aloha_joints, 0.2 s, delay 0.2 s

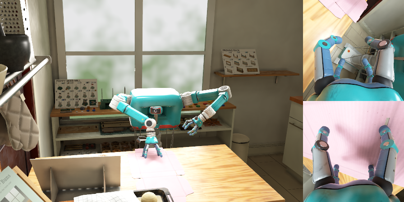R joints 104 38 -102 80 88 -57 -68, 615 -123 32, 37 1 -93, -65 71 -26, 126, tips 0 -73 123, 75 0 121, 0 74 122, -72 0 123. L joints 99 84 -99 119 -31 38 -70, 415 174 119, 1 -77 -64, 0 -64 77, 73, tips 0 43 123, 43 0 123, 0 -43 123, -43 0 123. Torso joints 308. Base. Camera 2333 -434 891, -95 17 -27, 17 99 2
[1.724, 1.459, -1.733, 2.069, -0.547, 0.671, -1.220, 0.58, 0.000, 0.043, 0.123, 0.043, 0.000, 0.123, 0.000, -0.043, 0.123, -0.043, 0.000, 0.123, 1.817, 0.662, -1.785, 1.390, 1.534, -0.996, -1.190, 1.00, 0.000, -0.073, 0.123, 0.075, 0.000, 0.121, 0.000, 0.074, 0.122, -0.072, 0.000, 0.123, 0.308, 0.000, 0.000, 0.000]

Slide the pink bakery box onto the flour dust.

[1.724, 1.458, -1.733, 2.068, -0.547, 0.672, -1.221, 0.58, 0.000, 0.044, 0.123, 0.044, 0.000, 0.123, 0.000, -0.044, 0.123, -0.044, 0.000, 0.123, 1.834, 0.656, -1.781, 1.490, 1.521, -1.027, -1.090, 1.00, 0.000, -0.073, 0.123, 0.073, 0.000, 0.122, 0.000, 0.070, 0.123, -0.072, 0.000, 0.123, 0.308, 0.000, 0.000, 0.000]
